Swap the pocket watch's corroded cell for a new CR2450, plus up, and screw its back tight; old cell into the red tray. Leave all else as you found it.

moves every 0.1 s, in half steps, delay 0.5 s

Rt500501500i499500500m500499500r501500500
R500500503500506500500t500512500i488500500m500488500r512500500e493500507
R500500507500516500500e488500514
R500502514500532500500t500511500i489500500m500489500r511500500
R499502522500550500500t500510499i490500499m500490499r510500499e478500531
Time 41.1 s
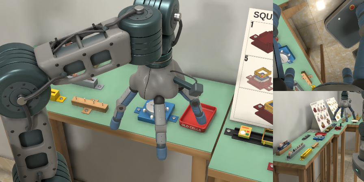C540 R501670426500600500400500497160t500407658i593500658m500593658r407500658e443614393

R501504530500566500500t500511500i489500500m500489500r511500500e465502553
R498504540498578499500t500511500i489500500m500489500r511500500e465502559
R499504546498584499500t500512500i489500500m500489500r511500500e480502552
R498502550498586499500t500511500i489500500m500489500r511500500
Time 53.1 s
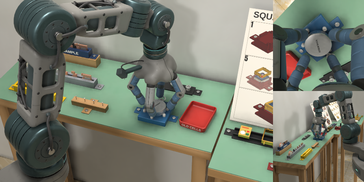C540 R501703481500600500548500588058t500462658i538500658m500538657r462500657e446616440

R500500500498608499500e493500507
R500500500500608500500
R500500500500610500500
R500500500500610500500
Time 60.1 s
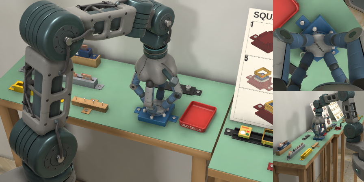C540 R501703481500600500402500521033t500475656i526500656m500528656r474500656e451616434

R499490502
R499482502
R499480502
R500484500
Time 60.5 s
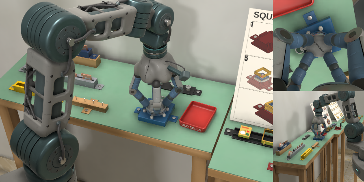C540 R501703481500600500400500501033t500475656i526500656m500528656r474500656e452616433

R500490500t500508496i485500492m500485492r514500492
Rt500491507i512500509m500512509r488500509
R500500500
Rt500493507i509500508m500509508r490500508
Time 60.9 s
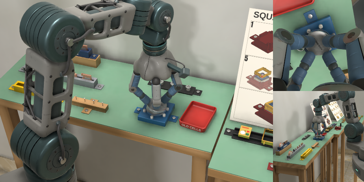C540 R501700482500600500400500500003t500489650i509500648m500510648r491500648e451616433

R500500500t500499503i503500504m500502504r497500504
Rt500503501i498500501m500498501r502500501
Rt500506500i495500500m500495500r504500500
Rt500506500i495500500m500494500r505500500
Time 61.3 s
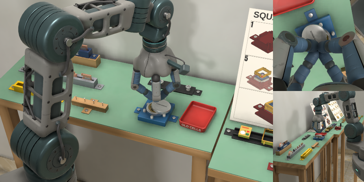C540 R501699482500600500400500500014t500483655i515500654m500516654r485500654e451616433

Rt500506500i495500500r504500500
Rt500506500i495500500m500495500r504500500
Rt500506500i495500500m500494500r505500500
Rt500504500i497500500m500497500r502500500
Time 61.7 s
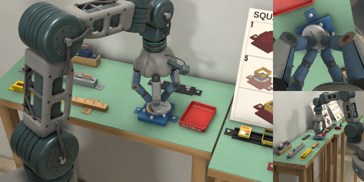C540 R501699481500600500400500500016t500483658i517500657m500518658r482500657e451616433

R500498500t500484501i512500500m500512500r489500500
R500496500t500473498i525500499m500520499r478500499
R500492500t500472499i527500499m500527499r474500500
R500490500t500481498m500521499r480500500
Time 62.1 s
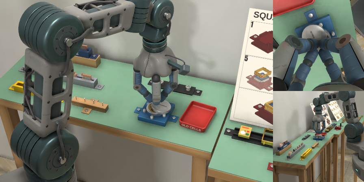C540 R501699481500600500400500500004t500490659i512500658m500513658r486500658e451616432

R500490500
R498490499
R498492499i502500500
hold
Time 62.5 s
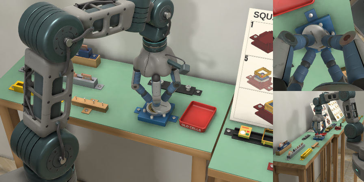C540 R501698481500600500400500500041t500468658i531500658m500528658r470500658e451616432

hold
R501502498500500503500t500501500i498500500m500499500r502500500
R508510499499500509500t500502500i496500499m500497500r504500499
R517520500498500513500t500507499i489500497m500490498r511500497
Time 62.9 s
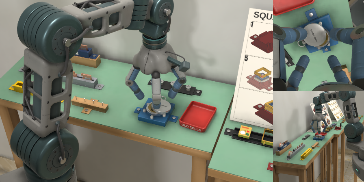C540 R501696481500600500400500500063t500459657i540500658m500541657r459500658e450616432

R522526501497500518500t500503500i495500499m500496499r505500499
R522524501498500516500t500500501i502500500m500501500r498500500
R513520499500500510500m500504501
R503516500t500498500i505500501
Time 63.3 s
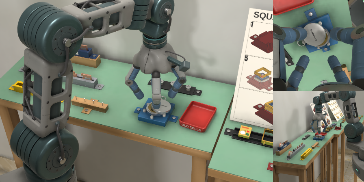C540 R501696481498600500400498501061t500460657i540500658m500540657r460500658e452616433

R497514498i502500501r498500501
R497514500500500500500
hold
hold
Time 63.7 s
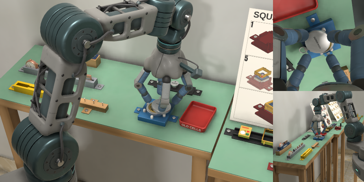C540 R505701481487599498401487500056t500462658i537500657m500537657r463500657e461620437

hold
Rt500504500i495500500m500496500r505500500
hold
Rt500504500i495500500m500496500r505500500
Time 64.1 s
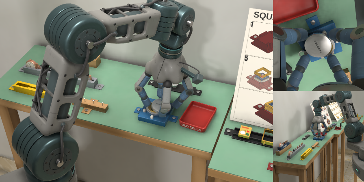C540 R505704481487599498401487500058t500461657i539500657m500538657r461500658e461620437

Rt500504500i495500500m500496500r505500500
Rt500504500i495500500m500496500r505500500
Rt500504500i495500500m500496500r505500500
Rt500504500i500500499m500496500r500500499
Rt500503499i494500498m500495499r507500498
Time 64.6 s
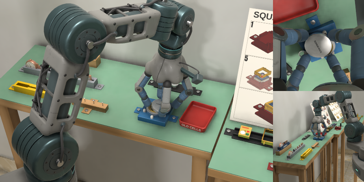C540 R505704481487599498401487500052t500464657i535500657m500535657r465500658e461620437

Rt500504498i490500496m500493497r510500496
Rt500504498i490500497m500492497r511500497
hold
R500506500t500502500
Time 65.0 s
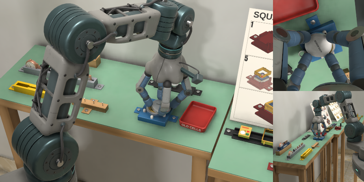C540 R505704481487599498401487500044t500469657i532500658m500532658r467500658e461620437

Rt500502500i493500498m500496499r506500498
R498508499t500503499i492500497m500495498r507500497
Ri491500497m500494498r508500497
Rt500504498i490500496m500493497r509500496
Rt500505498i489500496m500491497r511500496
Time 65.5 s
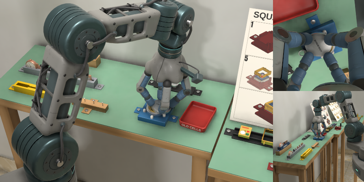C540 R505703481487599499401487500034t500473656i527500656m500526655r474500656e461620437

Rt500506498i487500495m500490496r512500495
Ri486500495m500489496r513500495
Rt500507497i485500494m500488495r514500494
R500504500t500508496i484500493m500487494r515500493
R500502500t500509497i483500493m500485494r517500493
R500498500t500510496i481500492m500484493r518500492
R500492500i480500491m500483492r519500491
R500486500t500511495i479500490m500482491r520500490
R499480502500500493500t500512495i478500489m500481491r521500490
R497478500503500478500t500513494i477500488m500480490r522500489
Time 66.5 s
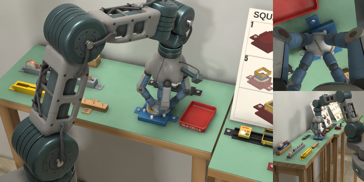C540 R505703481487599498401487500034t500473655i527500656m500526655r474500656e461620437

R496482499503500475500i476500488m500479489r523500488
Rt500514494i475500487m500478489r524500488
Rt500515493i474500486m500477488r525500487
Rt500516493i473500485m500475487r527500486
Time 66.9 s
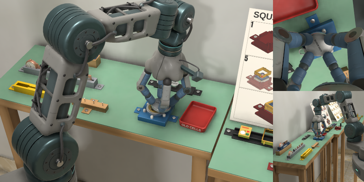C540 R505701481489599499401489501033t500473656i527500656m500526655r474500656e460619436

Rt500516492i471500484m500474486r528500485
hold
R499498502
R491496509501498498500
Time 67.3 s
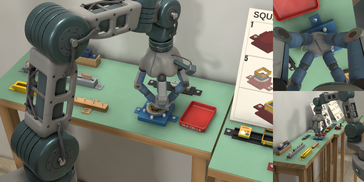C540 R505699481500600500400500501033t500473656i527500656m500526655r474500656e454617433

R482496519
R463500535500498500500
R448504552499496502500
R438512564
R434518566500498500500
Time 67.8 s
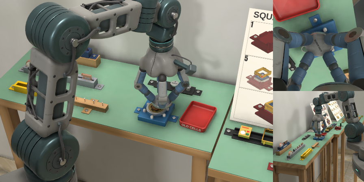C540 R504698482500600500400500500033t500473656i527500656m500526655r474500656e453617434

R441526559500496500500
R452532547
R467536533
R479534519500498500500
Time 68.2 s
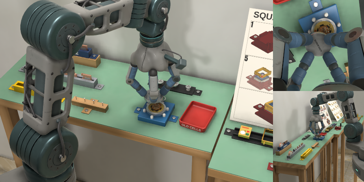C540 R496699490500600500400500498033t500473655i527500656m500526655r474500656e450617438

R491524509502496501500
R498516503t500517492
R501508498t500511495i479500489m500481491r520500490
Rt500501499i495500497m500496498r504500497
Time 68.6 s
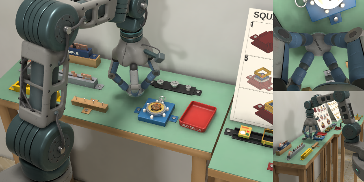C540 R484705502500600499400500496033t500473655i527500656m500526655r474500656e447618445

Rt500493502i506500501m500508502r493500501
R500504500500500500500t500492502i508500501m500510502r491500501
R500502500t500491503i510500502m500511503r489500503
Ri510500502m500505501r494500501
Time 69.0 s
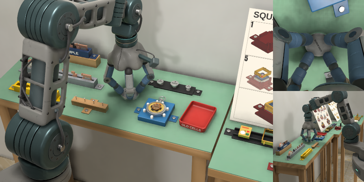C540 R482709504500600500400500494033t500473655i527500656m500526655r474500656e447618447

Rt500499500i505500501
Ri501500500r501500500
Ri498500500r501500500
hold
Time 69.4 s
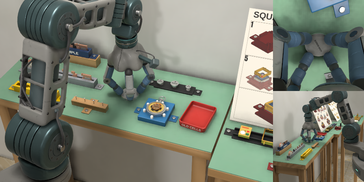C540 R482710504500600500400500494045t500467657i530500656m500532657r469500656e447618447

hold
R502484497500498500500
R506468492t500505500i495500500m500495500r505500500
R521452473500496500500i495500500
R540444455500496500500i495500500m500495500r505500500
R555452436500496500500t500501500i499500500m500499500r501500500
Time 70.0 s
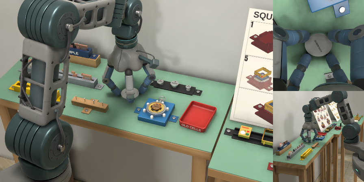C540 R482710504500600500400500494051t500465657i535500658m500535658r465500657e447618447

R559470427500496500500t500506498i490500497m500491497r509500497
R555488433500496500500t500503500i497500500m500498500r502500500
R545498444t500506498i490500496m500490496r510500496
R532504462498496499500t500498501i502500501m500502501r498500501
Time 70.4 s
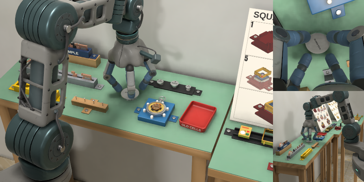C540 R486702500500600500400500492043t500469657i531500658m500531658r469500657e447617441

R519508477t500499501m500502501
R507506490
hold
hold
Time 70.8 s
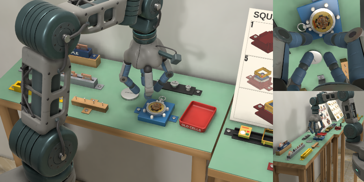C540 R497697486500600501401500489034t500473657i525500657m500526656r474500656e450616433

hold
hold
R499508502t500506500i495500500m500495500r505500500
R499516502t500511500i489500500m500489500r511500500
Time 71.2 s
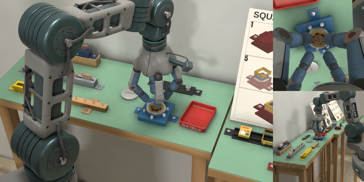C540 R501698481500600500401500488035t500473658i527500657m500527657r473500657e451616432

R499522502
R498522499t500503498i495500498m500495498r504500498
R498518499t500503500i497500500m500496500r503500500
R500510500t500503499i497500499m500497499r502500499
R500506500t500505499i494500498m500495498r505500498
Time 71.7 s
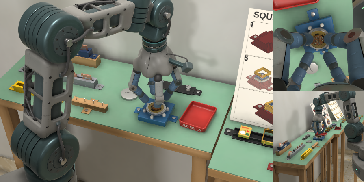C540 R501699481500600500401500488027t500477658i524500657m500524657r476500657e451616432

R500502500t500501500i499500501m500499501r502500501
Rt500501500i499500500m500498500r501500500
Rt500502501i499500502m500499502r500500502
Rt500503501i497500501m500497501r503500501
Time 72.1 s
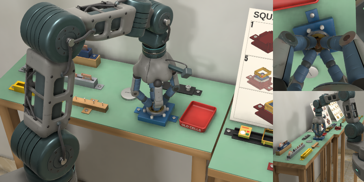C540 R501703481500600500401500488014t500483657i517500657m500517657r482500657e452616433

Rt500504501i496500501m500497501
Rt500505500i495500500m500495500r504500500
Rt500504500i494500500m500495500r505500500
Rt500500499i499500499m500494500r505500500
Rt500500499m500494499r506500500
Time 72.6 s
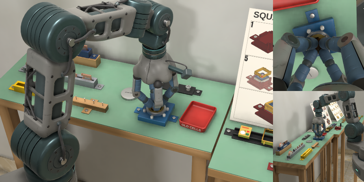C540 R501703481500600500401500488008t500486657i514500657m500514657r485500657e452616433

Rt500504499i495500498m500496498r503500499
Rt500508497i490500496m500492495r507500496
Ri489500496m500491495r508500495
hold
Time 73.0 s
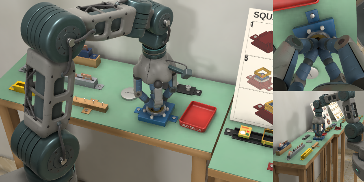C540 R501703481500600500401500488004t500488659i512500659m500512659r487500658e452616433

hold
hold
R500498500
R500492500
